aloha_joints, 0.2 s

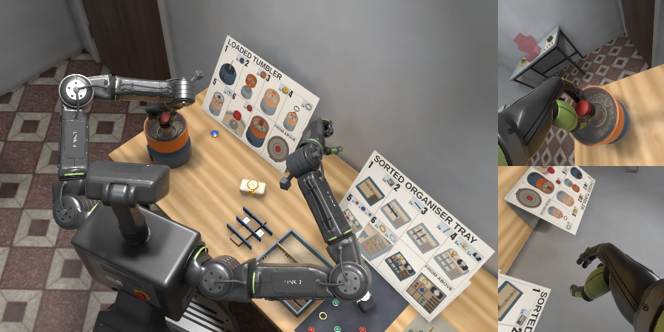R joints 128 70 -92 118 70 -70 -19, 500 -331 357, 64 -54 -55, 64 77 0, 46, tips 15 16 124, 24 77 125, 6 77 126, -10 40 66, -21 39 60. L joints 128 25 -123 95 99 -105 141, 481 221 190, 1 3 -100, -7 -100 -3, 32, tips 15 -25 124, 24 -71 125, 6 -72 126, -10 -40 65, -21 -39 60. Torso joints 317. Base. Camera -410 -533 1522, 51 26 -82, 44 -90 -1
[2.232, 0.444, -2.142, 1.664, 1.730, -1.840, 2.464, 0.33, 0.015, -0.025, 0.124, 0.024, -0.071, 0.125, 0.006, -0.072, 0.126, -0.010, -0.040, 0.065, -0.021, -0.039, 0.060, 2.243, 1.227, -1.606, 2.055, 1.229, -1.221, -0.329, 0.48, 0.015, 0.016, 0.124, 0.024, 0.077, 0.125, 0.006, 0.077, 0.126, -0.010, 0.040, 0.066, -0.021, 0.039, 0.060, 0.317, 0.000, 0.000, 0.000]

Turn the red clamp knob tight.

[2.256, 0.494, -2.131, 1.765, 1.643, -1.774, 2.336, 0.17, 0.015, -0.028, 0.123, 0.024, -0.068, 0.124, 0.006, -0.068, 0.124, -0.010, -0.040, 0.066, -0.021, -0.040, 0.059, 2.243, 1.228, -1.606, 2.057, 1.229, -1.221, -0.328, 0.47, 0.015, 0.016, 0.125, 0.024, 0.078, 0.125, 0.006, 0.077, 0.126, -0.010, 0.040, 0.066, -0.021, 0.039, 0.060, 0.317, 0.000, 0.000, 0.000]
